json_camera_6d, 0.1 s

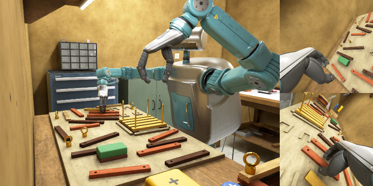R -203 93 1166, -2 98 17, 4 17 -98, 34, tips 15 22 124, 21 71 125, 4 71 125. L 47 -43 593, -1 98 17, 99 -1 13, 36, tips 15 -21 124, 21 -72 125, 4 -72 125. Base. Camera 338, 1 -98 -18
{"right": {"position": [-0.203, 0.093, 1.166], "rotation": [0.999, 0.008, 0.046, 0.044, 0.174, -0.984], "gripper": 0.034, "thumb": [0.015, 0.022, 0.124], "index": [0.021, 0.071, 0.125], "middle": [0.004, 0.071, 0.125]}, "left": {"position": [0.047, -0.043, 0.593], "rotation": [-0.125, -0.174, 0.977, 0.992, -0.009, 0.126], "gripper": 0.036, "thumb": [0.015, -0.021, 0.124], "index": [0.021, -0.072, 0.125], "middle": [0.004, -0.072, 0.125]}, "base": [0.000, 0.000, 0.000]}

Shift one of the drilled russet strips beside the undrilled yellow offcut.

{"right": {"position": [-0.203, 0.100, 1.167], "rotation": [0.998, 0.006, 0.055, 0.053, 0.173, -0.983], "gripper": 0.017, "thumb": [0.015, 0.031, 0.124], "index": [0.021, 0.061, 0.125], "middle": [0.004, 0.061, 0.125]}, "left": {"position": [0.047, -0.043, 0.593], "rotation": [-0.125, -0.174, 0.977, 0.992, -0.009, 0.126], "gripper": 0.036, "thumb": [0.015, -0.021, 0.124], "index": [0.021, -0.072, 0.125], "middle": [0.004, -0.072, 0.125]}, "base": [0.000, 0.000, 0.000]}
